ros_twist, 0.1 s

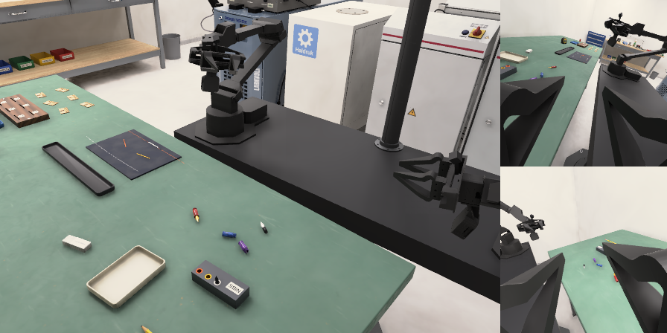R 229 -298 272, 55 83 -9, 83 -52 20, 45. L 245 185 183, 16 -98 -12, -99 -16 -1, 45. Camera 920 371 587, -65 -55 -53, -65 76 0

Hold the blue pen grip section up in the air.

right_twist: {linear: {x: 0.058, y: 0.115, z: -0.141}, angular: {x: -0.45, y: 1.28, z: 0.25}}
right_gripper: {position: 0.045}
left_twist: {linear: {x: 0.113, y: -0.122, z: -0.049}, angular: {x: 0.36, y: 0.47, z: -0.48}}
left_gripper: {position: 0.045}
